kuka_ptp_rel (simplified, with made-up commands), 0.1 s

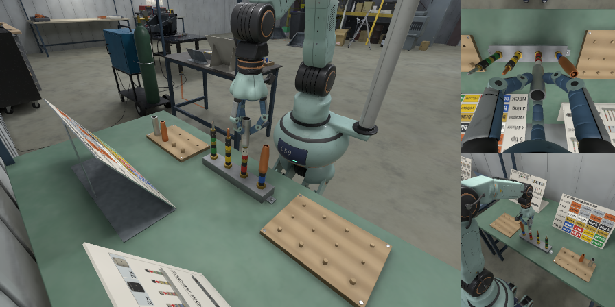R joints -5 4 109 -1 58 -55, 404 37 203, 1 0 -100, 49 87 0, 19, tips 0 -18 146, 15 8 146, -15 8 146. Torso joints 251. Base. Camera 833 404 496, -59 -58 -56, -71 70 2

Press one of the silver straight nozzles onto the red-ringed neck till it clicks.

PTP_REL {A1 0.01, A2 0.16, A3 0.20, A4 0.00, A5 -0.36, A6 0.00}
GRIP(4.2)
